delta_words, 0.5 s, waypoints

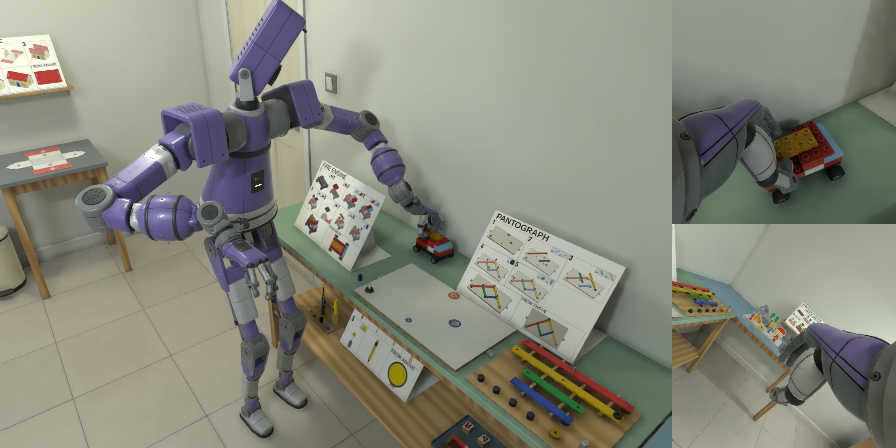R -179 691 913, 23 91 -34, 69 -40 -61, 42, tips 15 18 124, 24 75 125, 6 76 125, -10 40 66. L 353 918 1559, 17 95 -28, -84 -1 -54, 25, tips 16 -20 107, 17 -75 108, 6 -44 74, -10 -40 67. Base. Camera 981, 0 48 87, 100 1 0

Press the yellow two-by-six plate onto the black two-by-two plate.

R right 0 close 1t500500500i500500500r500500500 L up 8 tipaway 0 close 1t501500500i500500500m500500500r500500501 B500500500
